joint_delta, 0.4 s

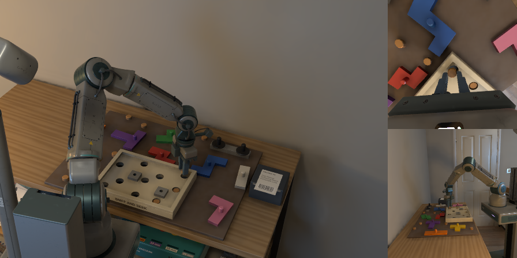R joints -20 52 -60 111 58 54 -18, 492 -194 75, 0 0 -100, -80 -60 0, 22. Torso joints 538. Base. Camera -980 -472 1363, 79 14 -59, 21 -98 6

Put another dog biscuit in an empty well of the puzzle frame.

R500500503508505492496496
